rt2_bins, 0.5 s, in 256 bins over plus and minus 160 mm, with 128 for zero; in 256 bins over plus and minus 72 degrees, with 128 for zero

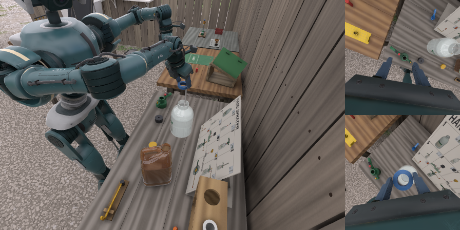R 486 124 321, 21 36 -91, 86 -50 0, 54. L 360 359 337, 17 2 -98, 20 -98 1, 54. Base. Camera 594 -553 746, -16 72 -68, 97 25 3

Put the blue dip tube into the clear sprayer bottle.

0 131 126 78 128 128 128 133 128 128 128 128 128 128 129 128 128 128
